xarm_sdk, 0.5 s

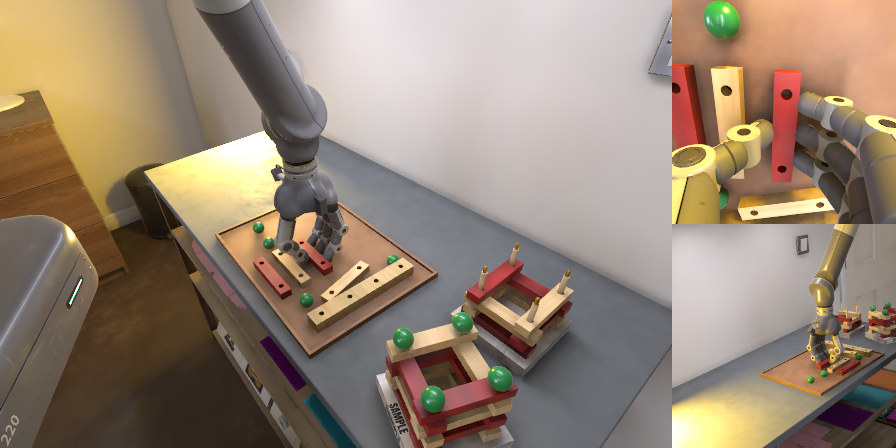R 404 396 32, 0 0 -100, 91 41 0, 17, tips 0 -21 176, 30 20 178, 0 20 178, -30 20 178. Base. Camera 366 -195 531, 12 79 -60, 98 -20 -6
arm.set_servo_cartesian([403.8, 395.6, 32.1, -179.8, -0.1, 114.2])
arm.set_gripper_position(97)
arm.move_thumb(0.0, -20.9, 175.9)
arm.move_index(30.3, 19.8, 178.0)
arm.move_middle(0.0, 19.8, 178.2)
arm.move_ring(-30.3, 19.7, 178.2)
base.move(0.0, 0.0, 0.0)

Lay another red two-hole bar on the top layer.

arm.set_servo_cartesian([429.8, 372.3, 92.6, -178.5, 0.0, 114.5])
arm.set_gripper_position(12)
arm.move_thumb(0.0, -9.4, 171.7)
arm.move_index(30.3, 12.8, 176.0)
arm.move_middle(0.0, 12.8, 176.1)
arm.move_ring(-30.3, 12.7, 176.2)
